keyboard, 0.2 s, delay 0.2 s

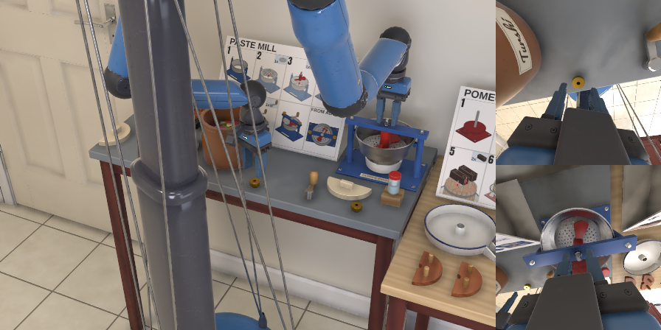R 349 919 1563, 0 100 0, 89 0 -45, 30. L -13 1025 1499, 0 100 0, 65 0 -76, 44. Base. Camera 1087, -2 56 83, 100 3 0

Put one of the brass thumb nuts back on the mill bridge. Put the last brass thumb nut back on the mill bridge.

R> a7 r11 s13 q2 z14
